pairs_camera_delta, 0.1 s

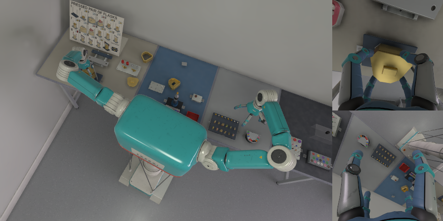R 447 19 1275, -10 38 92, -88 -47 10, 126, tips 0 -73 123, 72 0 123, 0 72 123, -72 0 123. L -569 -287 1674, -7 39 92, 77 -56 30, 75, tips 0 43 123, 46 0 123, 0 -45 123, -50 0 123. Base. Camera 2419, 10 -38 -92

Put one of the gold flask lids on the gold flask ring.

R: position x=+0 y=+0 z=+0 index index_x=+0 index_y=+0 index_z=+0 ring ring_x=+0 ring_y=+0 ring_z=+0 | L: position x=+0 y=+1 z=+2 grip=-15 thumb thumb_x=-1 thumb_y=-12 thumb_z=-2 index index_x=-29 index_y=-8 index_z=-7 middle middle_x=-6 middle_y=+36 middle_z=-11 ring ring_x=+38 ring_y=-7 ring_z=-10 | base forward=+0 left=+0 turn_left=+0.0
